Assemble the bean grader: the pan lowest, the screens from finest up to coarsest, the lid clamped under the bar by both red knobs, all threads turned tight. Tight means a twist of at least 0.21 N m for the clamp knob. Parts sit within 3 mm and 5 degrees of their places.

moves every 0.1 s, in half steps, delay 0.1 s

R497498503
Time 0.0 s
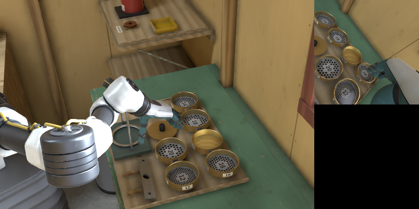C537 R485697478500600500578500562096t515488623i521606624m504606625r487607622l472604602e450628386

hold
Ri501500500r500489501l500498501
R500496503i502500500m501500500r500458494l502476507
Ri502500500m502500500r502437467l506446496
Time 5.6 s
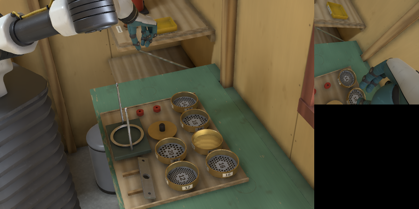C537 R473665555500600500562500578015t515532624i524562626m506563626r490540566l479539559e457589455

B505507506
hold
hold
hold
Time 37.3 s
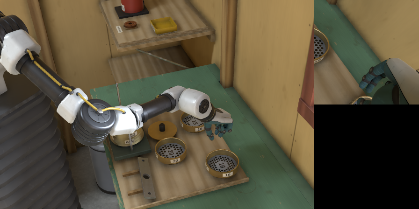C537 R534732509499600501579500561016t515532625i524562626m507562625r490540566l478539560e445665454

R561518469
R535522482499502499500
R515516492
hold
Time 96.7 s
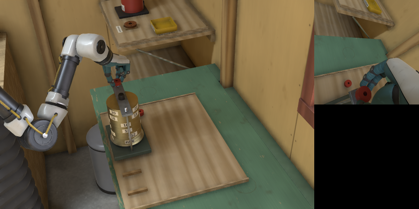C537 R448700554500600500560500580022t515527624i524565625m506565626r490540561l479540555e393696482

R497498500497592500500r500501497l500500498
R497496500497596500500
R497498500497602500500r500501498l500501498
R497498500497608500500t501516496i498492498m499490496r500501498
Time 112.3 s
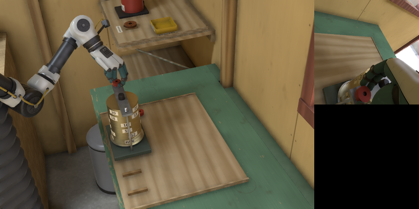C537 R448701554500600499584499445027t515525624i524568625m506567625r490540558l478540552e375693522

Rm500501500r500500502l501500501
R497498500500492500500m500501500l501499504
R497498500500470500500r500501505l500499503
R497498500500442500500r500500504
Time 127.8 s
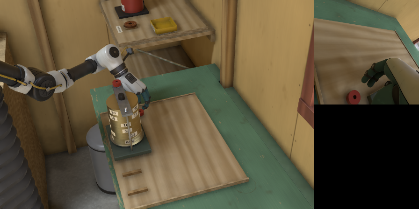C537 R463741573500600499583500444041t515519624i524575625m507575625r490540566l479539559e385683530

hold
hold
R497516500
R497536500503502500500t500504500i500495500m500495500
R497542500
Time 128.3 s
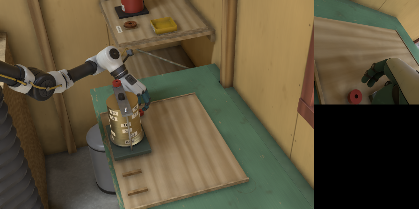C537 R463744573500600500583500444041t515519624i524575625m507575625r490540566l479539559e385683530

R497536500t500504500i500495500m500495500
R497520500t500503500i500496500m500495500
Rt500503500i500496500m500495500
Rt500503500i500496500m500495500
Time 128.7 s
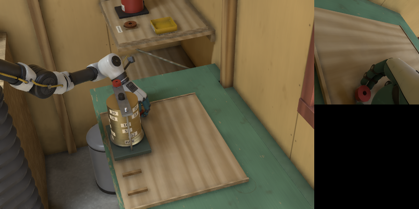C537 R463750573500600501582501443030t515524624i524569625m507568625r490540566l479539559e387682531

Rt500503500i500495500m500494500
Rt500504500i500495500m500494500
Rt500499500i499500500m500499499
Rt501507498i499498499m499497498r500500499l500500499
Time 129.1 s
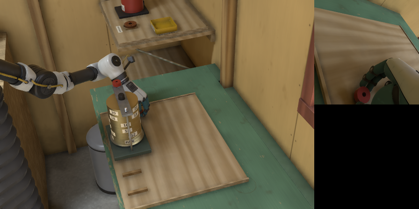C537 R463750573500600501582501443024t515524625i524564626m507563626r490540566l479539559e387682531

Rt501514496i499496498m499495497r500500497l500500497
R497494500t502519495i499493498m499492497
R497486500t501516496i499492498r500500497l501501497
R497472500r500500497l501501498
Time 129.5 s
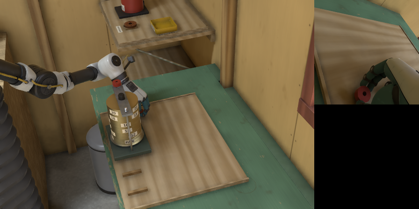C537 R463750573500600501582501443022t516527624i523565625m506563625r490540563l479539557e387682531

R499456499500498500500l501501498
R500440494500492500500m500492497r500500497l500500498
R502428487499484499500
R505424482499474499500t500515496r500501497l500500498
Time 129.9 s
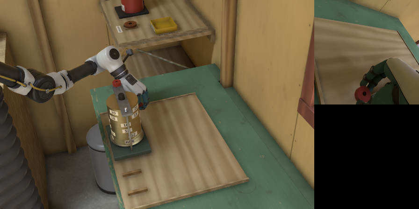C537 R464740572500600501585500447022t515527624i524565625m506563625r490540560l479540554e385684529

R508428479500468500500
R508430476500466500500
R510430475500464500500r500501498l500501498
R510430475500464500500
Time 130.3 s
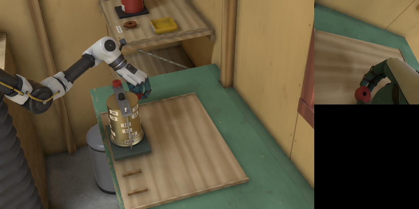C537 R466725567500600500595500469022t515527624i524565625m506563625r490541558l479540553e383690522

R508430476500466500500
R508432476500466500500r499502499
R510430475499464499500
R511434471499466499500
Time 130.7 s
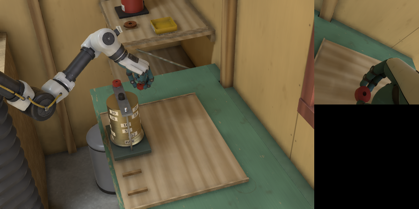C537 R469710562500600501600500495022t515527624i524564625m506563625r490542556l478541551e387692514

R515436465500466500500
R516444461501466501500
R519446459500466500500
R518450457500468500500
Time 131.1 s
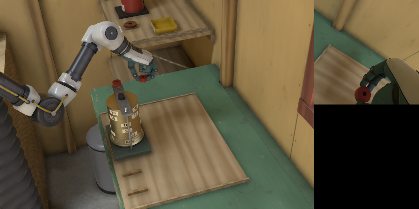C537 R473697554500600501598500522022t515527624i524564625m506563625r490543556l478541551e396691504

R515456460500472500500
R511466471500480500500
R508476482500486500500
R502486493
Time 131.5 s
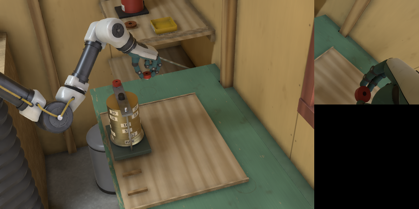C537 R477689546500600500592500540022t515527624i524564625m506563625r490543556l478541551e407686490

R499494499500498500500
hold
hold
B497502496
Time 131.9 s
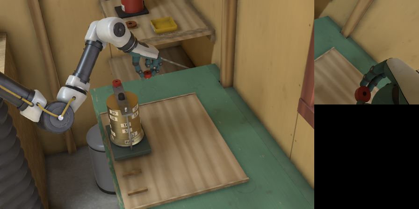C537 R477689546500600500591500542022t515527624i524564625m506563625r490543556l478541551e409685487

B487509485
R493494498 B476518471
B468525461
B466527458
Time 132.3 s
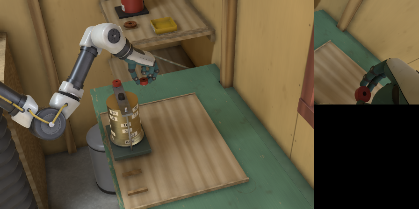C537 R472690534499600500593501536022t515527624i524564625m506563625r490543556l478541551e401685481

Rt499515496 B470523463
B480515475
B491506489
hold
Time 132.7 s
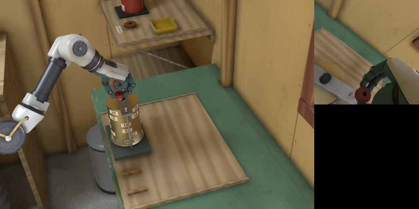C537 R455687515501600501596499527022t513527624i524564625m506563625r490543556l478541551e382685468

hold
hold
hold
hold
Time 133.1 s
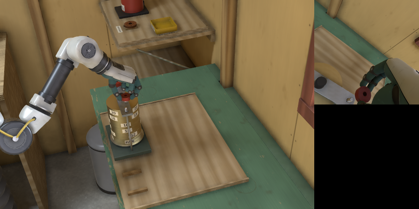C537 R460690516500600500596500527022t513527624i524564625m506564625r490543556l478541551e382685468

Rt502515496
hold
hold
hold
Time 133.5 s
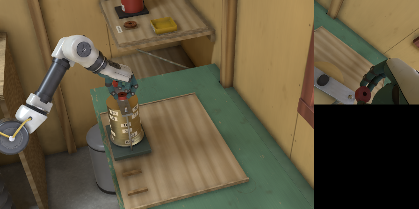C537 R458688515500600500596500527022t514527624i524564625m506563625r490543556l478541551e382685468

R499498501500492500500
R496496501500484500500
R496496501500478500500
R496496501500470500500
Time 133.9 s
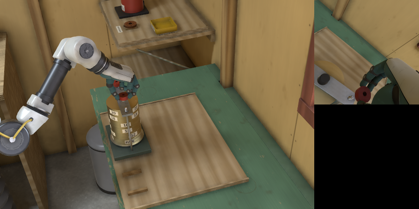C537 R458689516500600500594500535022t514527624i524564625m506563625r490543556l478541551e382684466

R497496503501466499500
R499498501501466499500
R499500501500466500500
R499498501500466500500
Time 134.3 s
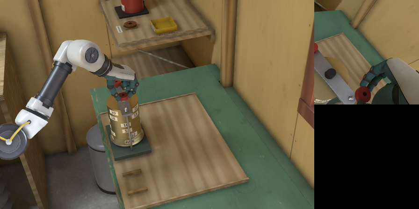C537 R458689516500600500582500557022t514527624i524564625m506563625r490543556l478541551e384680458

R500496503500466500500
R500498503500466500500
R497498503500466500500
R497498503500466500500
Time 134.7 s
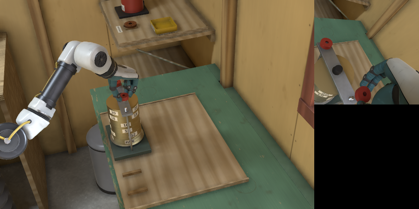C537 R459690516500600500564500577022t514527624i524564625m506563625r490543556l478541551e387676453

R499498501500466500500
R499500501501470499500
R499508501501478499500
R499516501500488500500
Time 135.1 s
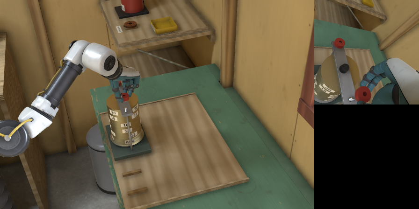C537 R459690516501600500544500590022t514527624i524564625m506563625r490543556l478541551e389673451

R497512503
hold
R497496500500500500500
hold
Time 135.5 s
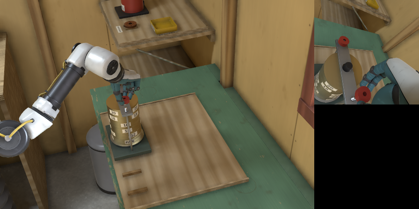C537 R459693516500600500541500591022t514527624i524564625m506563625r490543556l478541551e389673452

hold
R497506500501500501500
R497516500
R497516500501500501500
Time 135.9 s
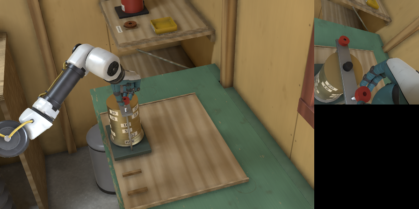C537 R459694516499600501541500591022t514527624i524564625m506563625r490543556l478541551e389673451

R496510501t503515496i499492497
R496508501
R497508500
R497504500
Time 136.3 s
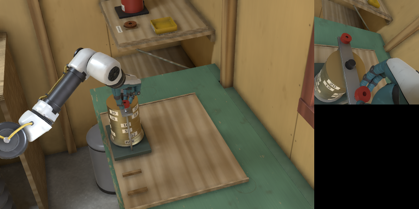C537 R459698516499600501541499591022t515527624i524564625m506563625r490543556l478541551e388674451

hold
hold
hold
R497502500t501518495i498491498m500492497
R497508500
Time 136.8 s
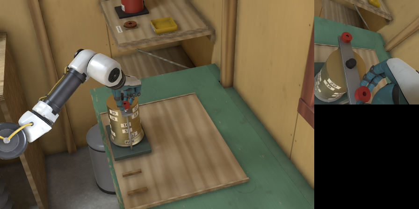C537 R459698516499600501541499591022t515527624i524564625m506563625r490543556l478541551e388675451

R499508501
R499504501500504500500i499490497m500491497
R496500501501520499500
R497500500500540500500
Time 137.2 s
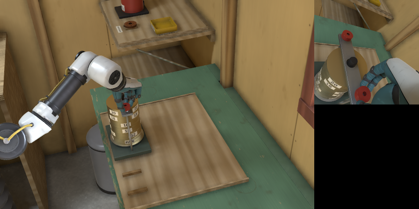C537 R459700516499600501542499591022t515527624i523564625m506563625r490543556l478541551e387675451

R497502500499564501500
R497502500499584499500
R496502498499594499500
R497502500500596500500
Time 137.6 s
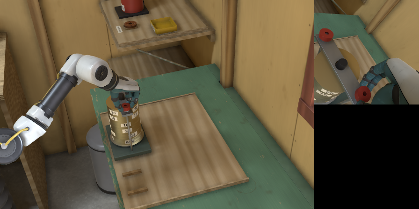C537 R459700516500600502577499564022t515527624i524564625m507563626r490543556l478541551e382682455

R497500500499596501500
R496500498499596501500
R496502498497594500500
R494502500497594500500
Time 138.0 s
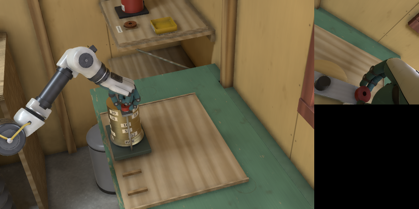C537 R459700516500600502600500497022t515527624i524564625m507563626r490543556l478541551e375690476

R494500500499596501500
R494500500500594500500t501514497i499493498m500493498
R494500500499576499500t500505499i499498499m500498499
R494500500497550500500t500499500i500501500m500501500
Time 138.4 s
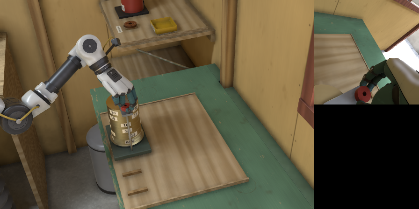C537 R459700516501600501574500433022t515527624i524564625m507563626r490543556l478541551e376686495

R494500500499506501500t500497500i500503500m500503500
R494500500499462501500
R496498498500426500500
R497496500501402501500t500501500
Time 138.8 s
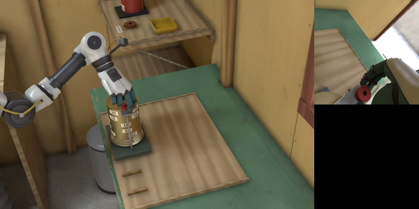C537 R458701516501600500570499428027t514524624i524567625m507566626r490543556l478541551e376685497

R497494500500392500500
R499494501500390500500
R497494503500392500500
R497496503503394500500
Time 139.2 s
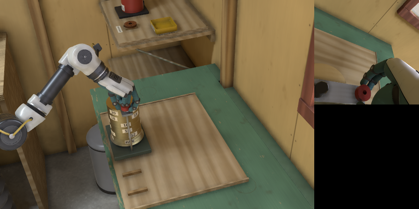C537 R458701516500600500600500508027t514525624i524568625m507567626r490543556l478541551e376689470

R497496503503394500500
R496494504501398501500
R496494501501402501500
R497494503501402501500
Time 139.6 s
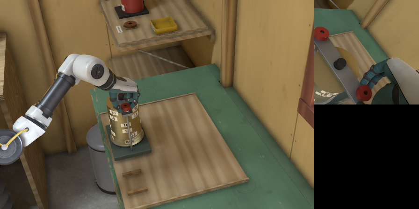C537 R458701516500600499571500570028t514525624i524568625m507567626r490543556l478541551e382681454

R499494501501404501500m500498499
R500494500501404501500
R499494499501410499500t501504500i500496500r500497510l501498509
R497494500501426499500
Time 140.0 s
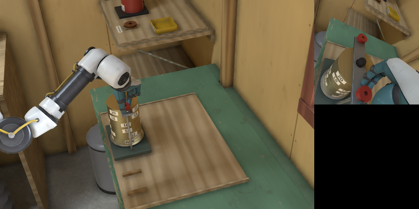C537 R458701516499600499505501600027t514525624i524567625m507567626r490543556l478541551e392672457

R496496501500452500500t501504500i500496500
R496496501500500500500t500504499i499499499m500497499l500500502
R497496500499544499500t499512497i499496499m499493498r500501498l500500498
R496496498499574499500t500520494i498493498m499491497r500500497
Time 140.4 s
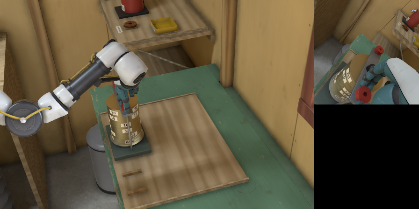C537 R458700516500600500473500596024t516526625i524565625m507566625r490540566l479539560e396669466

R497496500500590500500l501500497
R497496500501596499500t502519494i499491497m500489496r500500497l501501497
R497496503501596499500
R497496503500598500500i499490497r500500497l500500498
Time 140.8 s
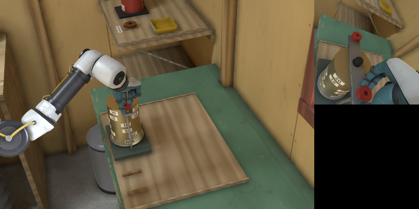C537 R458700516500600500535500594022t514529624i524565625m506566625r490540562l479540556e388675452

R499496501500600500500i498491498r500501497l500500498
R499496501500604500500
R499496501500604500500r500501497l500501498
R497496500497608500500
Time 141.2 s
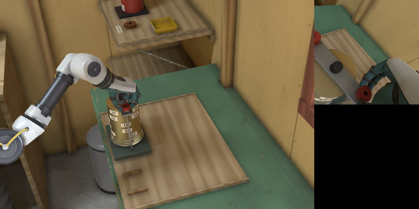C537 R458700516500600501590500544021t514528624i524564625m506566625r490541559l479540554e379686461

R497496500496610501500
R497496500499610501500r500501499l500501498
R496496498499610501500
R496496498499598501500t501510497i499495498m500494498l500500499
